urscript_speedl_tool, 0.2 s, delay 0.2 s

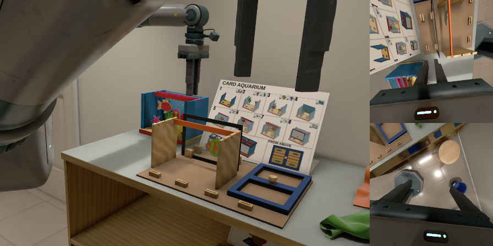R 112 39 406, 0 100 -1, 34 -1 -94, 128. L 34 184 1104, 0 100 1, -57 1 -82, 20. Base. Camera 423, 1 26 96, 100 -5 0

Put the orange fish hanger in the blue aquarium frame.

speedl(in_tool([0.000, 0.003, 0.001, 0.00, 0.00, 0.00]), a=5) # right
rq_move(0) # right
speedl(in_tool([0.139, 0.121, 0.114, 0.00, 0.00, 0.00]), a=5) # left
rq_move(215) # left
set_base([0.000, 0.000, 0.00])
